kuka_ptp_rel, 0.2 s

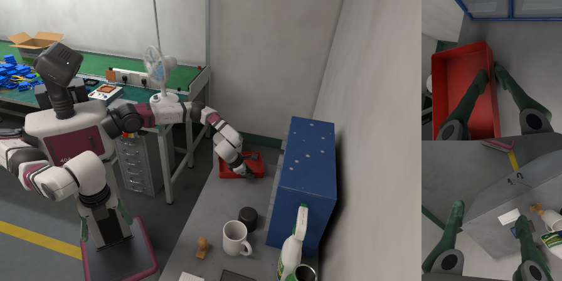R joints 107 2 14 -157 114 -154, 526 42 1116, 0 0 -100, 0 100 0, 100. L joints -4 84 84 -132 78 66, 336 635 892, 7 59 -80, 94 -32 -16, 15. Torso joints 709. Camera 1044 90 1743, -71 35 -61, 44 90 0

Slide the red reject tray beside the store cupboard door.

R: PTP_REL {A1 -0.07, A2 0.00, A3 0.15, A4 0.00, A5 0.08, A6 0.03}
L: GRIP(0.0)
